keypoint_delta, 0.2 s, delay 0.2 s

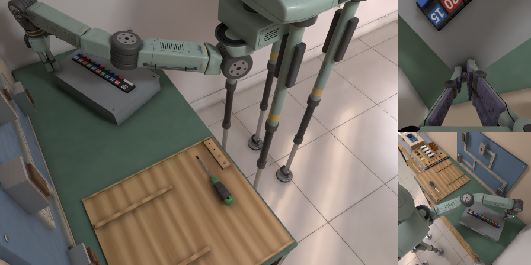R -565 826 944, 0 100 0, 24 0 -97, 7. Base. Camera 923, -1 80 60, 100 1 0

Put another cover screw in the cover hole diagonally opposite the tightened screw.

R500500498509500492491500505 B500500500
